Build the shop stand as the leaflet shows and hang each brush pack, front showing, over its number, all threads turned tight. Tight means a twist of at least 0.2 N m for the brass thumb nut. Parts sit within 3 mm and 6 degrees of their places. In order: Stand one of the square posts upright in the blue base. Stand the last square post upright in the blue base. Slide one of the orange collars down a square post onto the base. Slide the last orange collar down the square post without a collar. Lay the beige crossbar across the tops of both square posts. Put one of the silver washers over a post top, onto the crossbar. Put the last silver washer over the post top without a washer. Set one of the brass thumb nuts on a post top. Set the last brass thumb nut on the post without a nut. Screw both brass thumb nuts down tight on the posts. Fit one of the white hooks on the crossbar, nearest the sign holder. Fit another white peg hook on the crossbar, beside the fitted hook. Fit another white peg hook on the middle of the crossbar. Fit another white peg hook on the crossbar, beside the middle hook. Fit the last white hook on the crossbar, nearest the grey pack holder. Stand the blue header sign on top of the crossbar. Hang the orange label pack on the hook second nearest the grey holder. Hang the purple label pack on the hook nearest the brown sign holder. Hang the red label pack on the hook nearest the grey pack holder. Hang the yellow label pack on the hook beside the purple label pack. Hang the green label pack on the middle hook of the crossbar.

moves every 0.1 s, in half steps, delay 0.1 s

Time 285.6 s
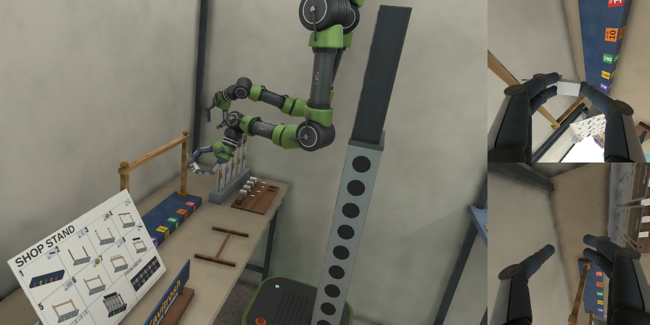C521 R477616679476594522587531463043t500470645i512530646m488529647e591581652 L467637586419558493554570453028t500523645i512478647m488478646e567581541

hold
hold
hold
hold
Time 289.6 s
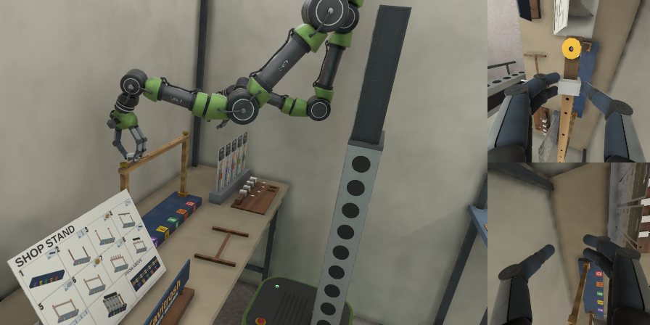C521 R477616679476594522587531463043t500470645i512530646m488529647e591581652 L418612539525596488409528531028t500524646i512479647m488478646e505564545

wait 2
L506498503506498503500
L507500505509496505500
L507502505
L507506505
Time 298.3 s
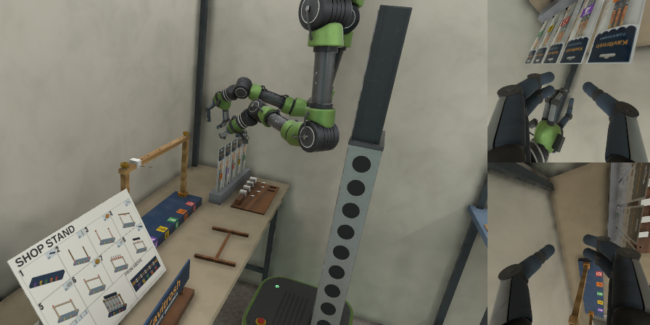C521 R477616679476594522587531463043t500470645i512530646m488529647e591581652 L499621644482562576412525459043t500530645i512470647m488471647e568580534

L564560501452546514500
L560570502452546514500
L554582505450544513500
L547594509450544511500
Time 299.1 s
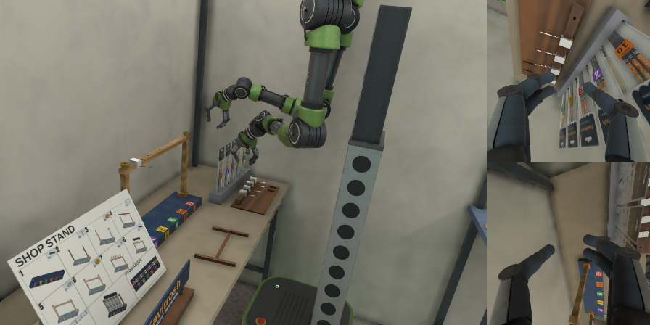C521 R477616679476594522587531463043t500470645i512530646m488529647e591581652 L516651645500595532400499505043t500530645i512470647m488471647e561582544

L513622508453534504500
L509608505461528503500
L506586501474520500500
L504564499
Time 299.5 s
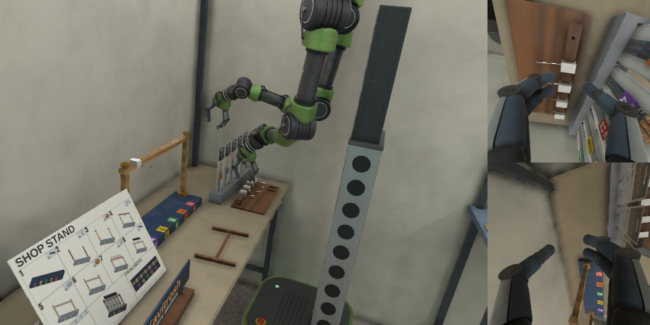C521 R477616679476594522587531463043t500470645i512530646m488529647e591581652 L518672646502600505403501525043t500530645i512470647m488471647e556581561

L503538496494504499500
hold
hold
L502500498
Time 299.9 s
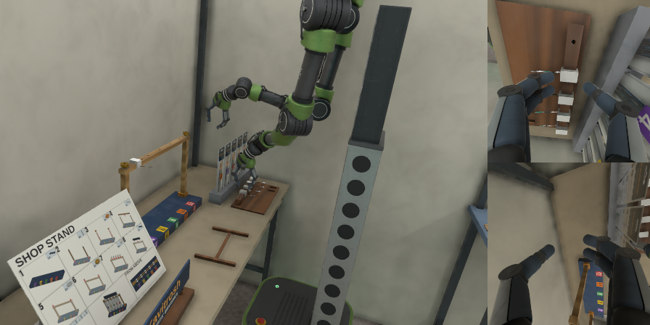C521 R477616679476594522587531463043t500470645i512530646m488529647e591581652 L519678646502600500404502528043t500530645i512470647m488471647e554579569

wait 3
L500512498
L499524496
L499532496
L498532498
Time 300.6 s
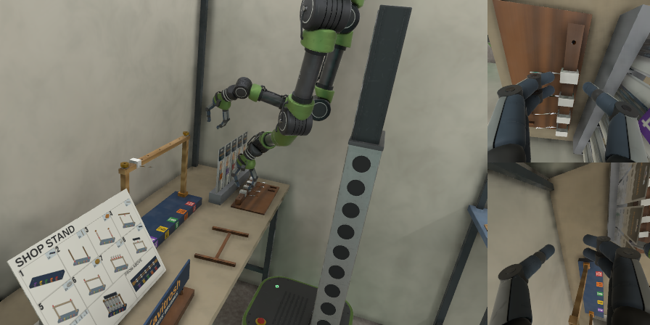C521 R477616679476594522587531463043t500470645i512530646m488529647e591581652 L519680646503600500404502528043t500530645i512470647m488471647e554579570

L500532500
L502532498
L502522498
hold
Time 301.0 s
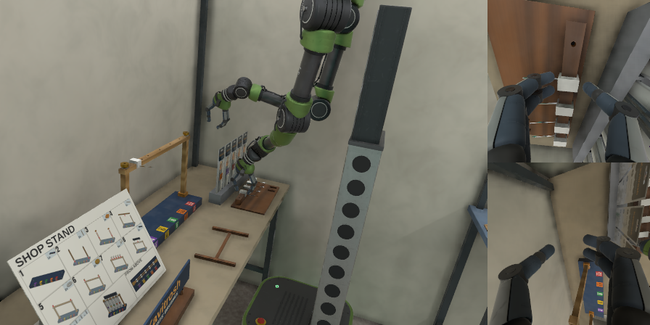C521 R477616679476594522587531463043t500470645i512530646m488529647e591581652 L518686646502600500404502527043t500530645i512470647m488471647e552578575

hold
Lt500496500i500504500m500504500
Lt500490500i500505500m500505500
Lt500495500i500505500m500505500
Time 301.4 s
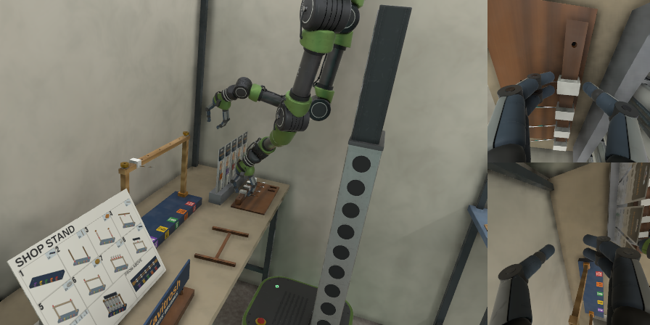C521 R477616679476594522587531463043t500470645i512530646m488529647e591581652 L518688646502600500404502527042t500530645i512471647m488471647e552577576

Lt500495500i500505500m500505500
Lt500501500i500505500m500505500
Li500505500m500501500
Lt500497499i500502499m500502499
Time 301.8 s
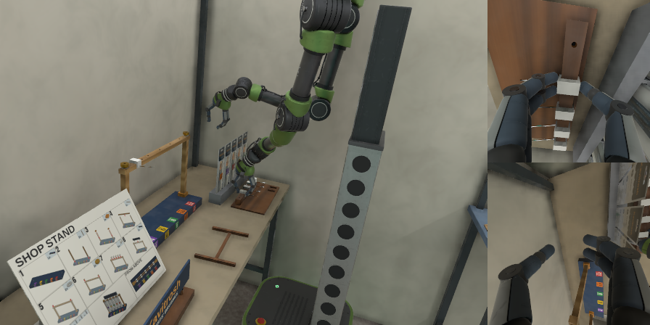C521 R477616679476594522587531463043t500470645i512530646m488529647e591581652 L518688646502600500404502527031t500524645i512476647m488476647e552577576

Lt500492498i500503499m500504499
L500496500t500490497i500504498m500506498
L500482500i500505498
L500466498i500506498m500507498
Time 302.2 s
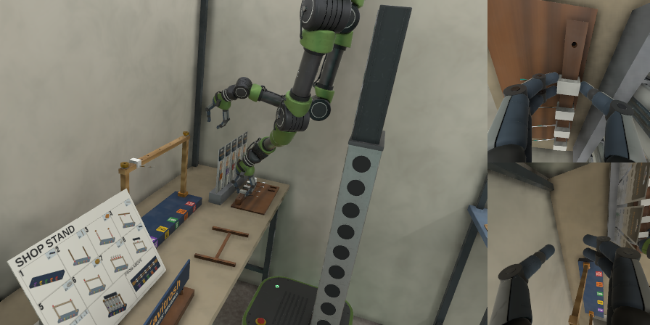C521 R477616679476594522587531463043t500470645i512530646m488529647e591581652 L518688646502600500404502528029t500523645i512477647m488477647e552577576

L500456498
L503456496m500508498
L502468498
L502484498500502500500
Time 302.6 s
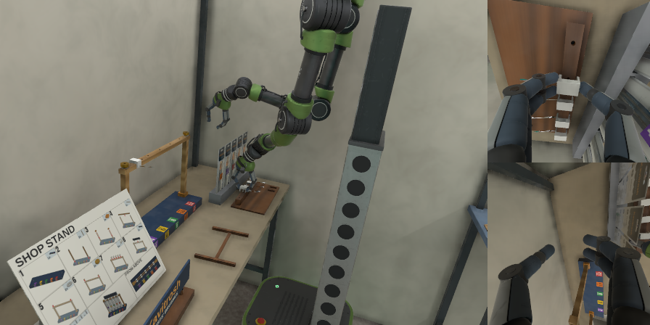C521 R477616679476594522587531463043t500470645i512530646m488529647e591581652 L518681646502600500404502528028t500522645i512477646m488477647e553579571

hold
hold
hold
hold
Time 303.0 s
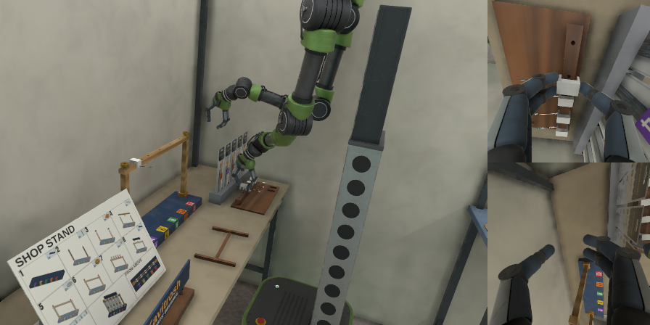C521 R477616679476594522587531463043t500470645i512530646m488529647e591581652 L518680646503600500404502528028t500522645i512477646m488477647e554579569

L497494494506492503500
L493488489510482503500
L491480481518468504500
L489472476524458505500
L486464470529450506500
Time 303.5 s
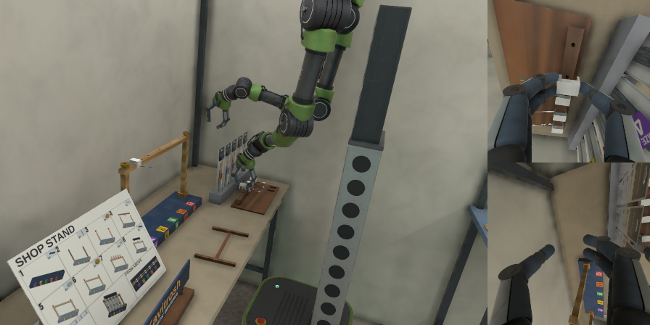C521 R477616679476594522587531463043t500470645i512530646m488529647e591581652 L517678645501600505402500520028t500522645i512477646m488477647e555580566

L485458466533444507500
L485454464535442507500
L487454462535440507500
L487452460535440507500
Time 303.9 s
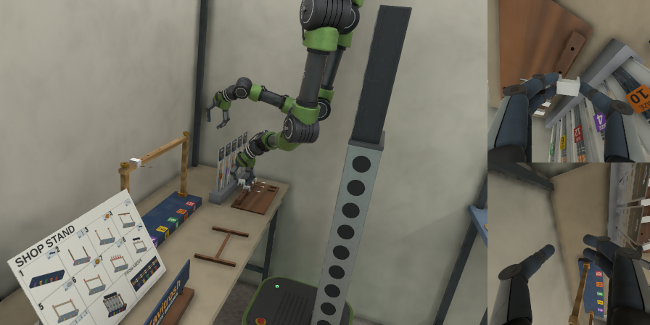C521 R477616679476594522587531463043t500470645i512530646m488529647e591581652 L515671640493597523401496488028t500522645i512477646m488477647e558581554

L485452460535440507500
L483450459535442507500
L483450459537442507500
L481450459537442507500
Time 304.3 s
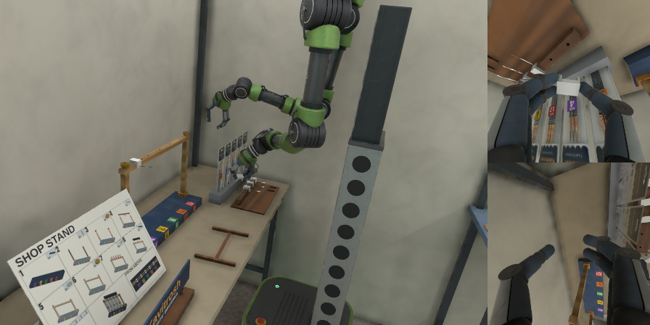C521 R477616679476594522587531463043t500470645i512530646m488529647e591581652 L512663633478590538412498453028t500522645i512477646m488477647e561581543

L481450459537442507500
L477450459537442509500
L477452459537440509500
L473452460539440509500
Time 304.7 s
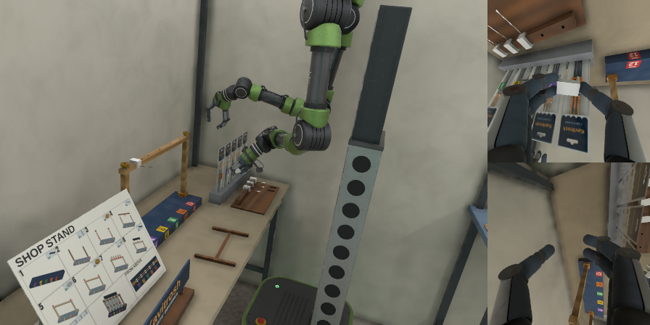C521 R477616679476594522587531463043t500470645i512530646m488529647e591581652 L508654627460579546432508427028t500522645i512477646m488477647e563581535

L473452462539442509500
L471452464539442509500
L469454463537442509500
L466456465539442509500
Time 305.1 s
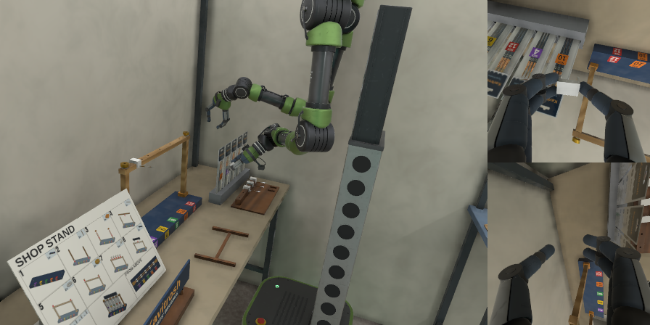C521 R477616679476594522587531463043t500470645i512530646m488529647e591581652 L502646620440566545460524412028t500522645i512477646m488477647e564580530

L467458463539442509500
L467460463537442509500
L467462463537442509500
L468464467537442511500
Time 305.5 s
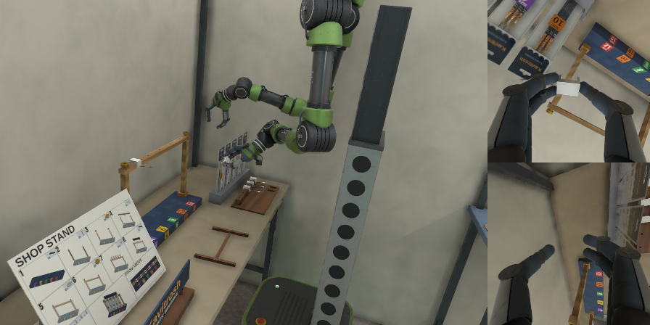C521 R477616679476594522587531463043t500470645i512530646m488529647e591581652 L496638613423553535490544411028t500522645i512477646m488477647e565580530

L468464467537440511500
L466466467537440511500
L466468467535440509500
L466470467535440509500
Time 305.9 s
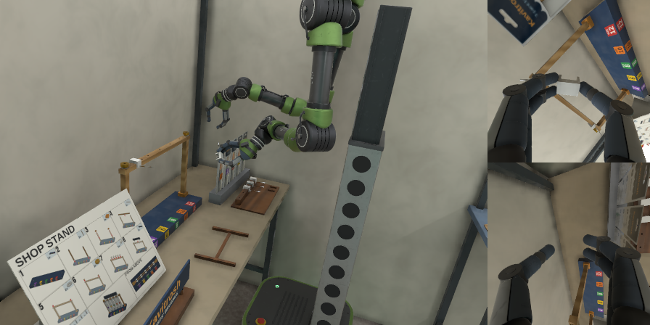C521 R477616679476594522587531463043t500470645i512530646m488529647e591581652 L490632607411542516516562423028t500522645i512477646m488477647e565580532

L466470469535440509500
L464470471535440511500
L465474473533444511500
L476480481523460507500
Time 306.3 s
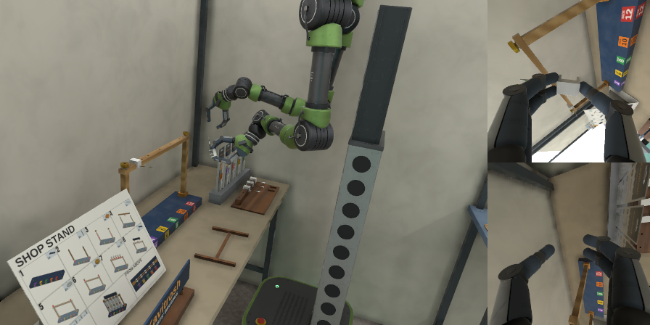C521 R477616679476594522587531463043t500470645i512530646m488529647e591581652 L483627601407537491536577448028t500522645i512477646m488477647e564581538

hold
hold
hold
L502500498500500500500
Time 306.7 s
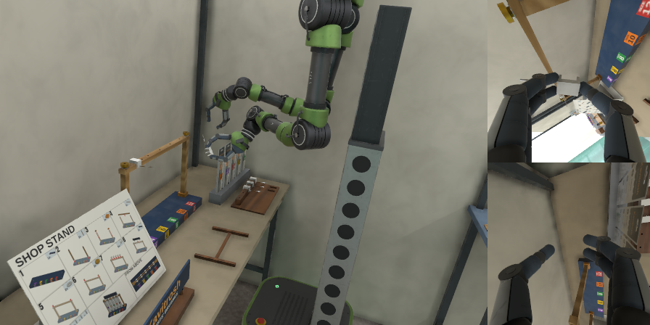C521 R477616679476594522587531463043t500470645i512530646m488529647e591581652 L480625599409535479541583463028t500522645i512477646m488477647e563581541

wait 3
L502500500
hold
hold
L487490490512480504500
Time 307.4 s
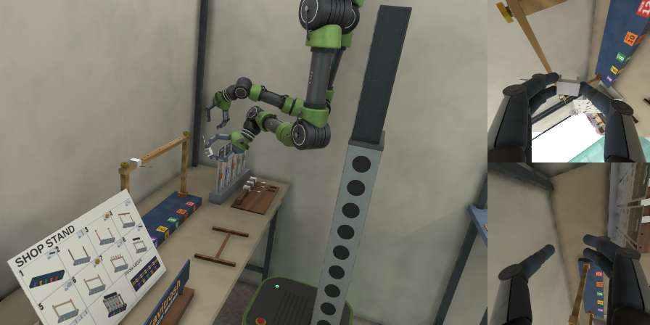C521 R477616679476594522587531463043t500470645i512530646m488529647e591581652 L480625599409535479541583463028t500522645i512477646m488477647e563581541

L474482482523460507500
L461474474531444508500
L459472474533440509500
L457472472533438509500
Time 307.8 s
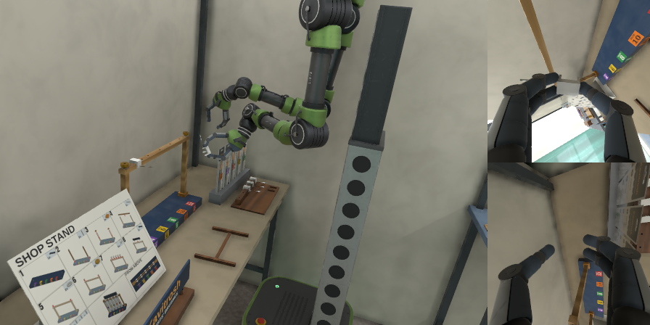C521 R477616679476594522587532463043t500470645i512530646m488529647e591581652 L477623596413536466544587479028t500522645i512477646m488477647e561582545

L455472472533438511500
L456472470533438511500
L454472469533440511500
L454474469533440511500
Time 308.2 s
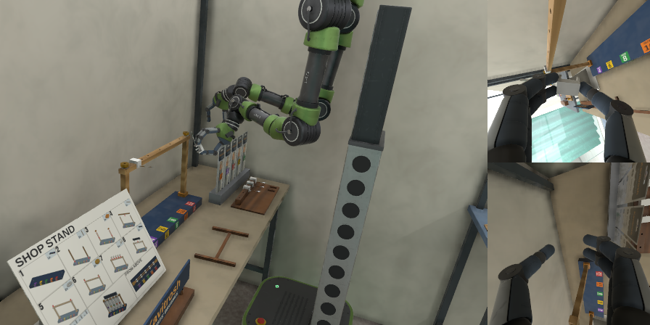C521 R477616679476594522587531463043t500470645i512530646m488529647e591581652 L469618591428540444540591513028t500522645i512477646m488477647e556581552

L452474469533440511500
L452474469533440511500
L450474467533440511500
L450474467533438511500
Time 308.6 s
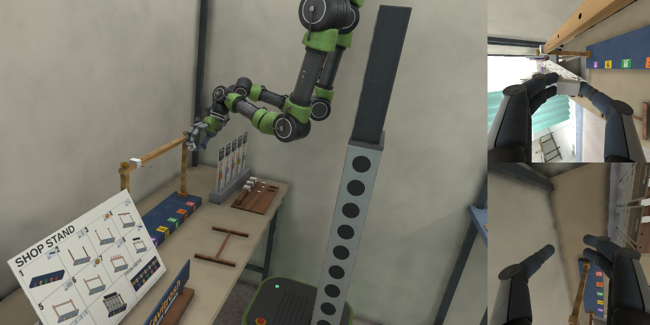C521 R477616679476594522587531463043t500470645i512530646m488529647e591581652 L461614585448549430525587542028t500522645i512477646m488477647e549580558

L450476465533438509500
L450478465533440509500t500493499
L451478463533440511500
L451480463533440511500
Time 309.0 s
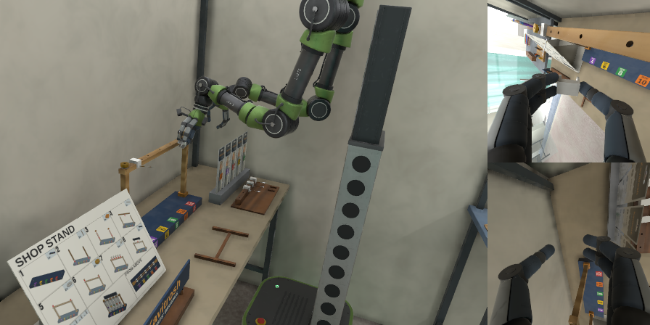C521 R477616679476594522587531463043t500470645i512530646m488529647e591581652 L453611580472561426500577563028t500522645i512477646m488477647e539578562

L453482463533440511500
L453484463533440509500
L455484463533440509500
L455486461533440509500
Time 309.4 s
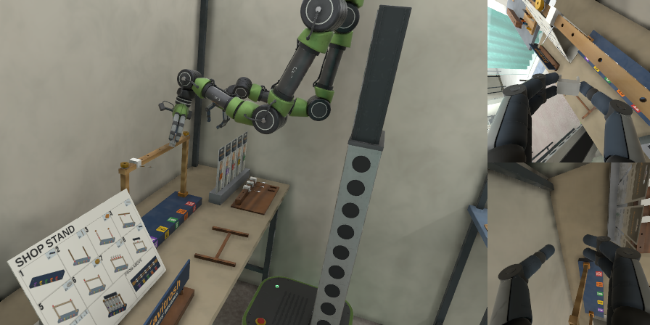C521 R477616679476594522587531463043t500470645i512530646m488529647e591581652 L445608573494574433471563572029t500523645i512477646m488477647e529576562

L455488461533440509500
L455490461533440509500
L457494462533438507500
L457496462533438507500
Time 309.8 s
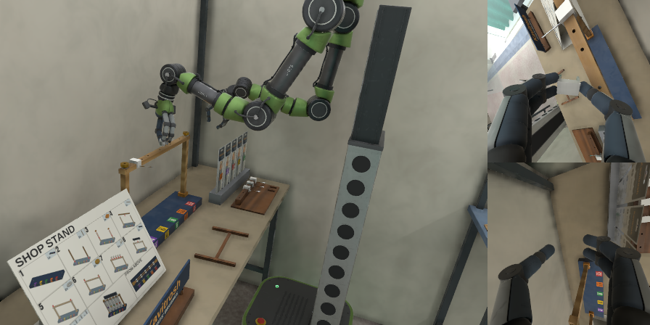C521 R477616679476594522587531463043t500470645i512530646m488529647e591581652 L437606567512586450443547567029t500523645i512477646m488477647e521572560

L459498462533440507500
L461500462531442506500
L464502465529446506500
L470506470525454506500
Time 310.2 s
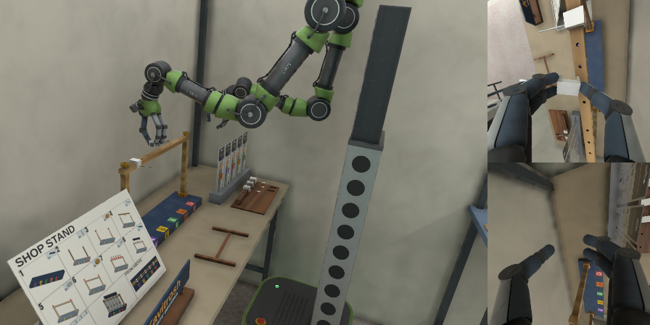C521 R477616679476594522587531463043t500470645i512530646m488529647e591581652 L429606562523594475420533550029t500523645i512477646m488477647e514570555

L477512477520462505500
L486524484514474504500
L493532491508486503500
L499528496504494503500
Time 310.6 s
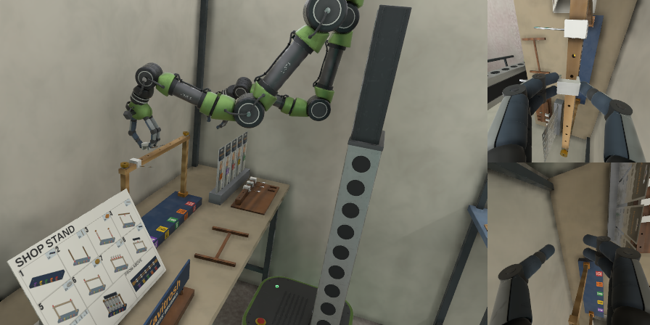C521 R477616679476594522587531463043t500470645i512530646m488529647e591581652 L425609557525597493409525533029t500523645i512477646m488477647e512569551

L502514500
hold
L504500501500500500500
hold
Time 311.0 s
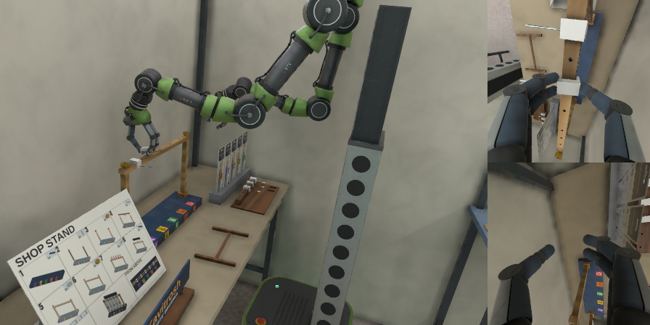C521 R477616679476594522587531463043t500470645i512530646m488529647e591581652 L424613557524597495408524531029t500523645i512477646m488477647e512569550

hold
L504498503
L507500505500500502500
L507502507
L507504505
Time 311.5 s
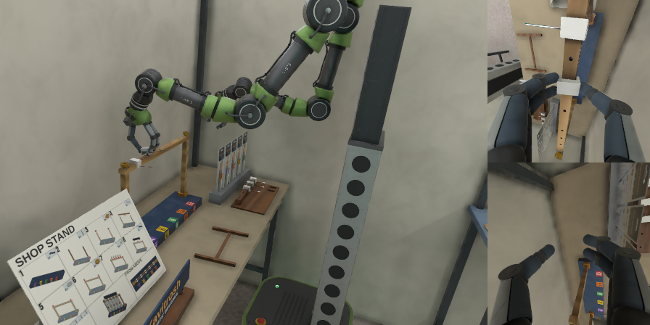C521 R477616679476594522587531463043t500470645i512530646m488529647e591581652 L425613557524597496408524531029t500523645i512477646m488477647e513569550

L505504505
L506506503
L506506499503500506500
L511504495506500515500
